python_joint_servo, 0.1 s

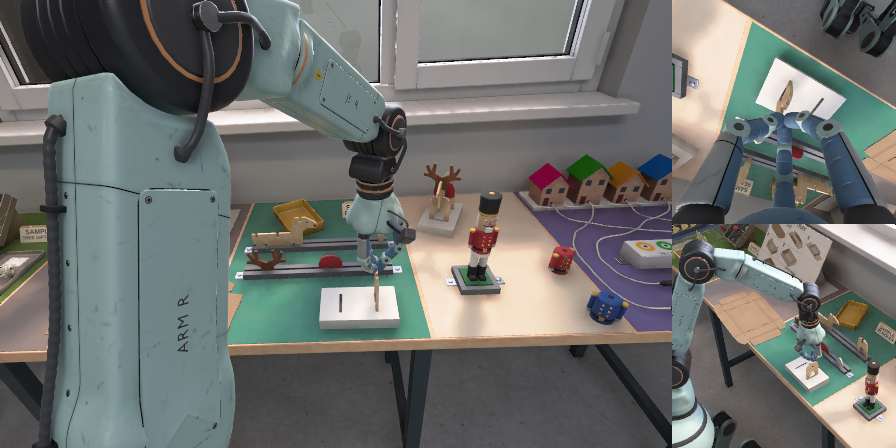R joints 36 6 106 9 56 -121, 371 -244 118, 1 -1 -100, 16 99 -1, 0, tips 0 -7 146, 7 4 145, -6 4 146. Torso joints 61. Base. Camera -144 -137 537, 84 -6 -53, -11 -99 -5
arm.servo_j([0.622, 0.109, 1.843, 0.160, 0.985, -2.109])
arm.gripper.move(0.000)
arm.move_thumb(0.000, -0.007, 0.146)
arm.move_index(0.007, 0.004, 0.145)
arm.move_middle(-0.006, 0.004, 0.146)
torso.move(0.061)
base.move(0.000, 0.000, 0.000)

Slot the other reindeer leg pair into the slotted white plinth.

arm.servo_j([0.611, 0.099, 1.825, 0.148, 0.976, -1.956])
arm.gripper.move(0.041)
arm.move_thumb(0.000, -0.029, 0.146)
arm.move_index(0.027, 0.017, 0.146)
arm.move_middle(-0.026, 0.016, 0.147)
